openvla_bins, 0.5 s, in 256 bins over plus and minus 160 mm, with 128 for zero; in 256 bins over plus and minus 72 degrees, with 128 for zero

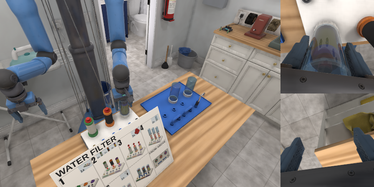R -514 105 710, -2 72 70, 88 -32 35, 94. L -90 67 811, -2 71 70, -94 23 -26, 66. Base. Camera 727, 2 -72 -70

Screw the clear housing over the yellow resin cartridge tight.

128 128 128 128 128 128 255 128 128 127 129 93 94 179 128 128 128
